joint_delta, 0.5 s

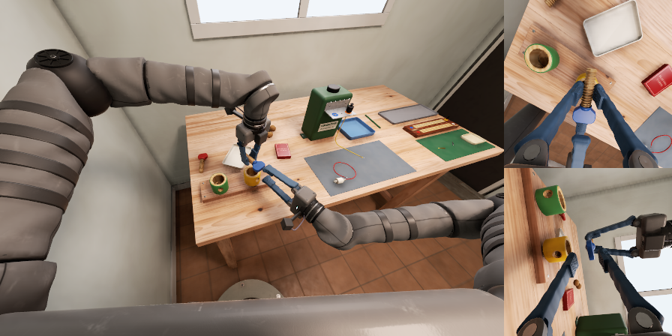R joints 60 60 -110 138 -42 -59 -144, 442 -73 132, 78 63 -2, 2 1 100, 40. L joints 104 11 -104 93 -114 99 -91, 515 -12 140, 11 9 -99, 63 -78 0, 18. Camera 97 -3 573, 65 -3 -76, -4 -100 0

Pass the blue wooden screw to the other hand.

L502487499505498505513482
